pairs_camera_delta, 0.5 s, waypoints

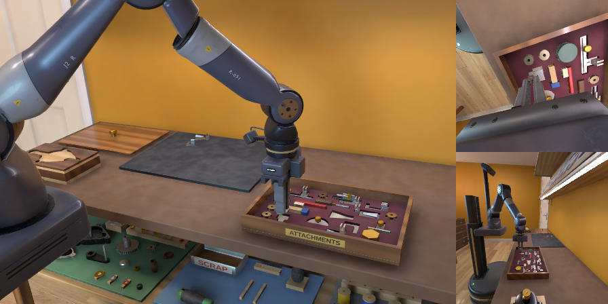R 116 113 929, 5 92 38, 46 -36 81, 9. Base. Camera 515, -6 -92 -38

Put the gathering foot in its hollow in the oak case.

position x=+2 y=+20 z=+8 rotation rx=+0.0 ry=+0.0 rz=-0.1 grip=-3 | base forward=+0 left=+0 turn_left=+0.0
